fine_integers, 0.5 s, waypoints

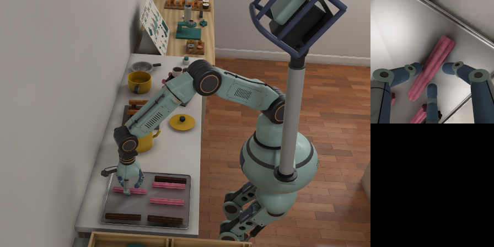R 492 338 874, -1 0 -100, 11 -99 0, 38, tips 0 -27 147, 24 14 146, -23 13 147. Base. Camera 134 1317 2036, 12 -77 -63, -98 -19 5
49188,33783,87407,-31348,-1750,143,3840,0,-2737,14670,2350,1375,14641,-2338,1349,14687,0,0,0

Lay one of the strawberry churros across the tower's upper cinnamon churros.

49219,33826,87374,-31273,-1657,131,1349,0,-2121,14521,1617,954,14504,-1598,973,14531,-5,-4,0
